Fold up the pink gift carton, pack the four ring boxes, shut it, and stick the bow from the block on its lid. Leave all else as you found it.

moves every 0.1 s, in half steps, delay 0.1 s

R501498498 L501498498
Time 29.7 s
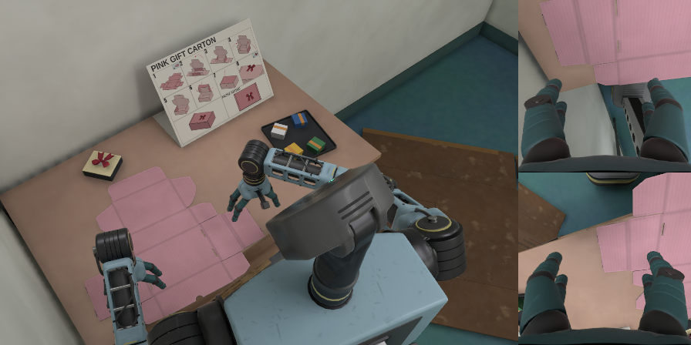C552 R501788441500600500408500461112t519434631i519566631m481566631r481434631e571728410 L427783375500600500592500539112t519566631i519434631m481434631r481566631e449754306

B500496503
B502487509
B504474518
R510500503 B505461527
L511496504 B506451534
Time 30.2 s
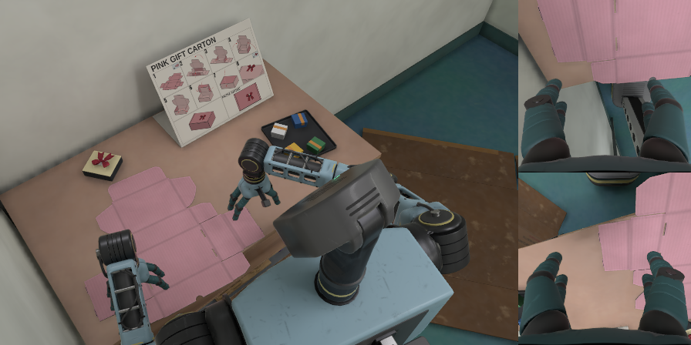C552 R502788443500600500409500458112t519434631i519566631m481566631r481434631e573728413 L430784374501600500591499542112t519566631i519434631m481434631r481566631e454754307

B508444539
B509440542
B509440543
B509442541
B508448537
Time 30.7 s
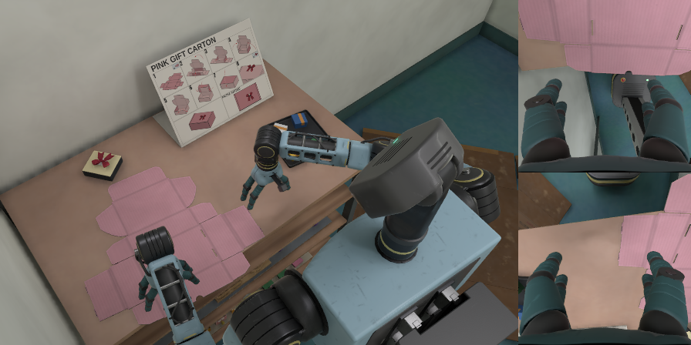C552 R510788455500600500417500444112t519434631i519566631m481566631r481434631e583728434 L450783375500600500583500556112t519566631i519434631m481434631r481566631e482754311

B506456531
B504466523
B503478515
hold
hold
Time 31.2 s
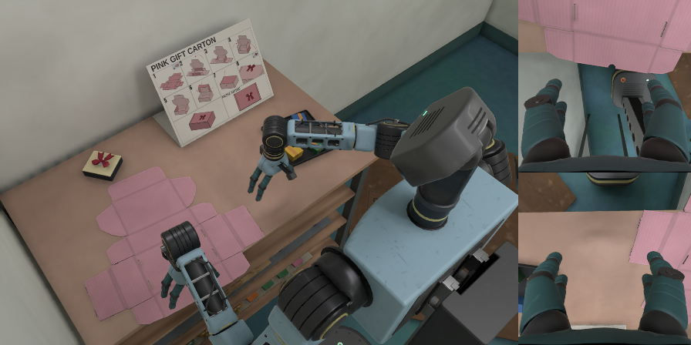C552 R514788462500600499422499437112t519434631i519566631m481566631r481434631e589728451 L462783378500600500577500563112t519566631i519434631m481434631r481566631e501754317

hold
hold
hold
hold
hold
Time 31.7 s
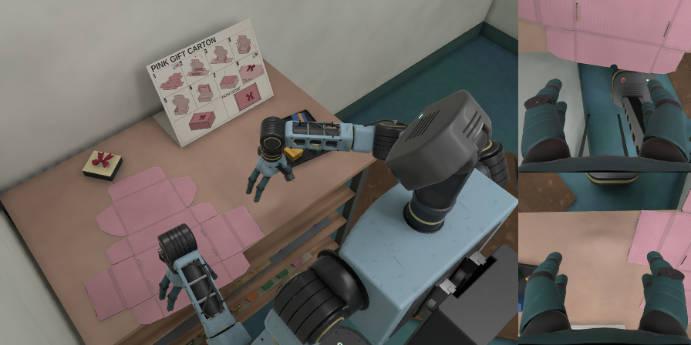C552 R513788461500600500422500437112t519434631i519566631m481566631r481434631e589728451 L460783377500600500578500563112t519566631i519434631m481434631r481566631e501754317

hold
hold
R466466491503502511500t500506500i500494500m500494500r500506500 L463478515505502508500t500494500i500506500m500506500r500494500
R431434487505504522500t500512500i500488500m500488500r500512500 L425458532508504514500t500488500i500512500m500512500r500488500
R403406483509504531500t500512500 L394442548512504519500t500488500i500512500m500512500r500488500
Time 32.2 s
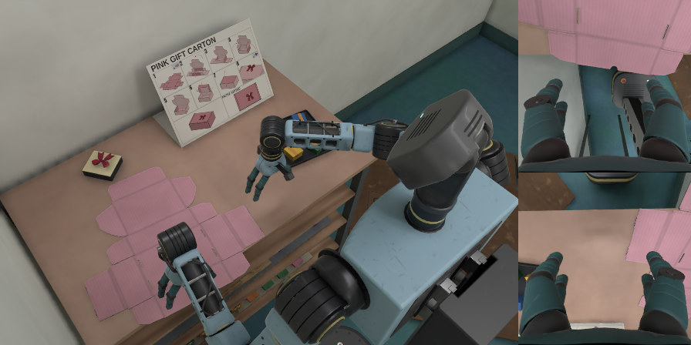C552 R511785461497600500422498437110t519437631i519563631m481563631r481437631e589728451 L458782378498600501578501563110t519563631i519436631m481436631r481564631e501753318

R393398480510504534500t500511500i500489500m500489500r500511500 L380436552514504520500t500489500i500511500m500511500r500489500
R389394480509506536500t500511500i500489500m500489500r500511500 L377434552514504523500t500489500i500511500m500511500r500489500
R388392477508506537500t500511500i500489500m500489500r500511500 L377432552514504523500t500489500i500511500m500511500r500489500
R390392478508506537500t500511500i500489500m500489500r500511500 L377430552515504525500t500489500i500511500m500511500r500489500
R390392478508504537500t500511500i500490500m500490500r500510500 L377430552515506525500t500489500i500511500m500511500r500489500
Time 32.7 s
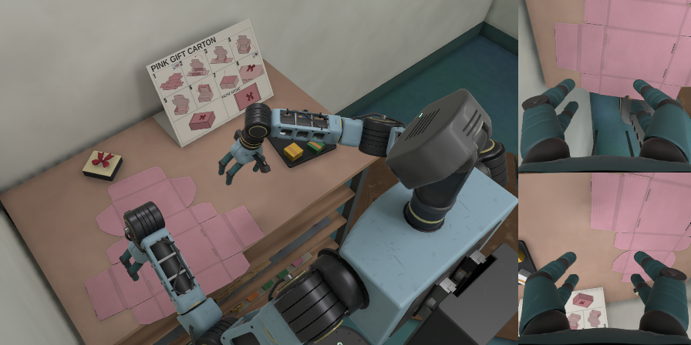C552 R488765457475597507422484440075t519455631i519546632m481546632r481454632e579722449 L434770389486599510579506561075t519545631i519453631m481453631r481547631e487747328

R389394480508504537500t500511500i500489500m500489500r500511500 L377430552515506525500t500489500i500511500m500511500r500489500
R394400478509504536500t500504500i500489500m500489500r500511500 L378430555513506524500t500488500i500511500m500511500r500489500
R425426485507504527500t500505500i500496500m500496500r500504500 L378430555513504524500t500488500i500512500m500512500r500488500
R460456490i500495499m500495499r500505499 L378430555515504525500t500488500i500512500m500512500r500488500
Rt500507499i500493499m500493499r500507499 L379430553515504525500t500494500i500512500m500512500r500488500
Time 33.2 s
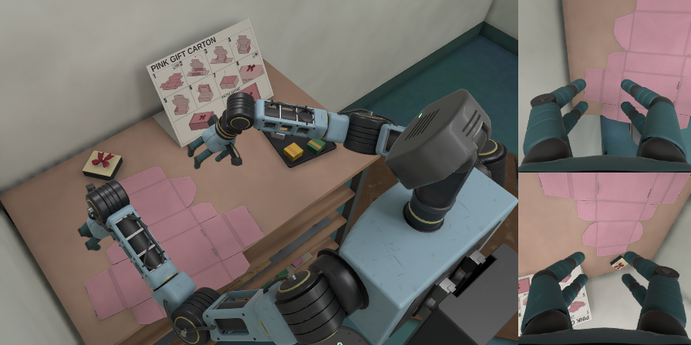C552 R467747454455588512425470441052t519466632i519534632m481534632r481466632e568713444 L408757400471594519580512559043t519528631i519469632m481469632r481531632e476736339

Rt500501499i500499499m500499499r500501499 L386434550513504524500t500494500i500506500m500506500r500494500
R504498500i500499500m500499500r500501500 L417450537509504520500t500497500i500506500m500506500r500494500
Rt500498500 Lt500494498i500507498m500507498r500493498
Lt500499500i500503500m500503500r500497500
Li500501500m500501500r500499500
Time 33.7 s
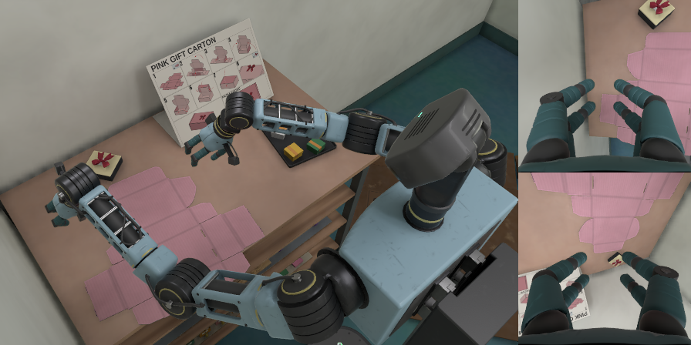C552 R466745454453587513426468441047t519468631i519531631m481531631r481469631e568712443 L390747408461589526580518558023t519519631i519480631m481480631r481520631e469722348

hold
Lt500501500
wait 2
R505498499
L507496500
R507498500
